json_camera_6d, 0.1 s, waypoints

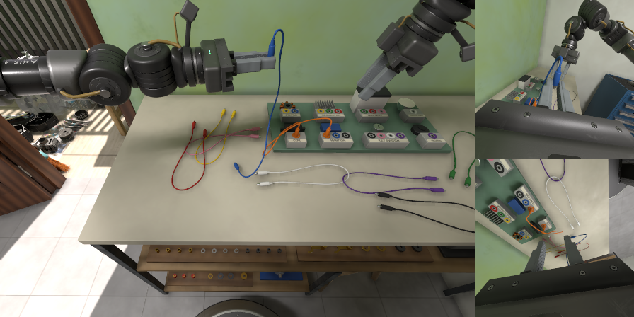R 270 -150 472, -32 54 78, -26 74 -62, 36. L 56 -185 420, 99 -13 10, 16 76 -63, 11. Base. Camera 535, 0 -64 -77
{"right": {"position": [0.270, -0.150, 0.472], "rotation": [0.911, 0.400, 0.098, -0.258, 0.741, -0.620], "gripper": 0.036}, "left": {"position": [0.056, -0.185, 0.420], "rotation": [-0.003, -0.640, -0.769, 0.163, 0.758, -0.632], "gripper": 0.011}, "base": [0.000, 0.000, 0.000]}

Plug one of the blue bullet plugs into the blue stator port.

{"right": {"position": [0.236, -0.182, 0.472], "rotation": [0.841, 0.541, -0.011, -0.448, 0.683, -0.577], "gripper": 0.036}, "left": {"position": [0.146, -0.177, 0.504], "rotation": [-0.003, -0.640, -0.768, 0.196, 0.753, -0.628], "gripper": 0.000}, "base": [0.000, 0.000, 0.000]}
